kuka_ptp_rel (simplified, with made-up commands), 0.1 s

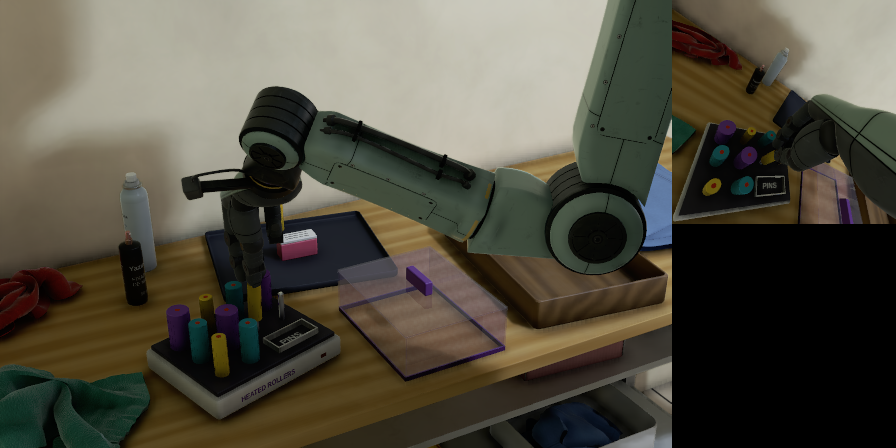R joints -48 3 110 -33 -95 58, 459 271 128, 0 0 -100, 95 -30 0, 0, tips 19 47 149, 31 63 150, 8 65 150, -13 49 80. Torso joints 646. Base. Camera -453 753 691, 75 -50 -44, -57 -82 -3

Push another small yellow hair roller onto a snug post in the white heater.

PTP_REL {A1 -0.06, A2 -0.19, A3 -0.90, A4 0.02, A5 0.87, A6 0.65}
GRIP(0.3)
SET_thumb({thumb_x 0.5, thumb_y 0.4, thumb_z -1.5})
